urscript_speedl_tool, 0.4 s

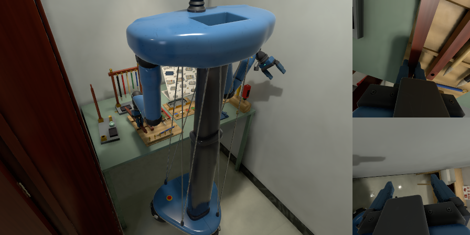R 656 629 1269, 70 64 -31, 37 -70 -61, 94. L -271 981 1184, 1 98 -20, 80 11 59, 17. Base. Camera 1851, -1 61 79, 100 1 0

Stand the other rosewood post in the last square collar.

speedl(in_tool([0.000, 0.000, 0.000, 0.00, 0.00, 0.00]), a=5) # right
rq_move(0) # right
speedl(in_tool([0.053, -0.109, -0.035, 0.35, 0.37, -0.51]), a=5) # left
rq_move(255) # left
set_base([0.000, 0.000, 0.000])
